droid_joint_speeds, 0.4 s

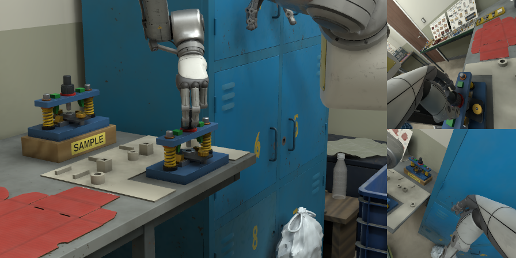R joints -30 74 70 131 -89 103 -140, 288 -456 312, -10 12 -99, 94 -31 -14, 104, tips 9 -10 133, 25 112 135, 7 113 135, -11 113 131. L joints 110 4 -110 75 -54 92 9, 435 -100 120, 0 0 -100, 37 -93 0, 41, tips 14 -22 134, 26 -79 135, 7 -79 135, -11 -45 63. Torso joints 706. Camera 89 1317 466, 22 -94 -25, -97 -23 -1

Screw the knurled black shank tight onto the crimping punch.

[0.00, -0.01, 0.00, 0.00, 0.00, 0.00, 0.00, 0.00, 0.000, 0.000, 0.000, 0.000, 0.000, 0.000, 0.000, 0.000, 0.000, 0.000, 0.000, 0.000, -0.27, 0.34, -0.02, 0.02, 0.72, -0.45, 1.37, 0.59, -0.001, -0.003, 0.000, 0.000, 0.000, 0.000, 0.000, 0.000, 0.000, 0.000, 0.001, 0.012, 0.001]
